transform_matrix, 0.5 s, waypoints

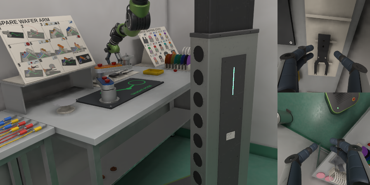R 262 -462 230, 0 0 -100, 37 93 0, 31, tips 0 -25 145, 12 24 146, -12 24 147. L 639 204 73, 0 0 -100, 87 50 0, 53, tips 0 36 145, 12 -34 146, -12 -35 146. Base. Camera -924 743 403, 87 -39 -30, -42 -90 -6
right matrix: -0.930 0.367 0.002 0.262 0.367 0.930 0.001 -0.462 -0.002 0.002 -1.000 0.230; gripper: 0.031; thumb: 0.000 -0.025 0.145; index: 0.012 0.024 0.146; middle: -0.012 0.024 0.147
left matrix: -0.500 0.866 -0.001 0.639 0.866 0.500 0.001 0.204 0.002 -0.001 -1.000 0.073; gripper: 0.053; thumb: 0.000 0.036 0.145; index: 0.012 -0.034 0.146; middle: -0.012 -0.035 0.146
base: 0.000 0.000 0.000

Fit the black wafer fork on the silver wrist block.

right matrix: -0.930 0.367 0.002 0.263 0.367 0.930 0.001 -0.462 -0.002 0.002 -1.000 0.230; index: 0.012 0.024 0.147
left matrix: -0.492 0.870 -0.002 0.638 0.870 0.492 0.002 0.206 0.003 -0.001 -1.000 0.029; gripper: 0.054; thumb: 0.000 0.036 0.146; index: 0.012 -0.035 0.146
